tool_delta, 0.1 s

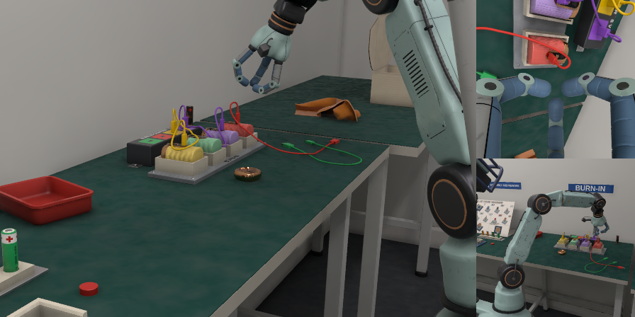R 35 236 1520, -39 90 18, -64 -41 65, 15, tips 0 -15 132, 14 8 133, -14 8 132. Base. Camera 381, 1 26 97, 100 -3 0

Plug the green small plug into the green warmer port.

R487495494502492516492t500504500i496498500m504497500 B500500500
